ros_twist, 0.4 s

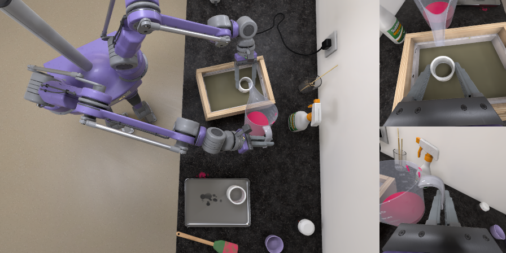R 560 527 182, 40 83 -39, 90 -29 32, 7. L 305 587 78, 68 -19 -71, -27 -96 0, 59. Camera 485 222 1147, -11 6 -99, 45 89 1

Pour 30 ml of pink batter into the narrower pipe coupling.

right_twist: {linear: {x: -0.013, y: 0.005, z: -0.005}, angular: {x: -0.08, y: -0.29, z: 0.00}}
right_gripper: {position: 0.000}
left_twist: {linear: {x: 0.000, y: 0.000, z: 0.000}, angular: {x: 0.00, y: 0.00, z: 0.00}}
left_gripper: {position: 0.053}
